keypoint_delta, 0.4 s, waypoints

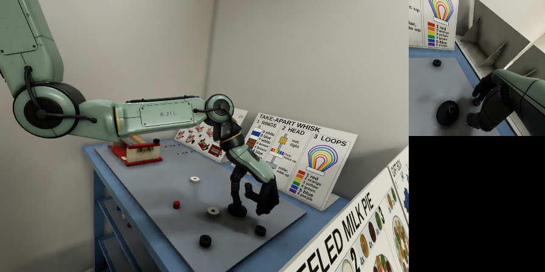R 157 292 482, -1 100 0, 94 1 -33, 42, tips 20 25 149, 31 87 150, 8 87 150, -13 48 79. Base. Camera 370, 3 25 97, 99 -13 0

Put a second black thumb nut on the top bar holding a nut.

R531507466507501497498499499t500500500i499501500m500500500r500500500 B500500500
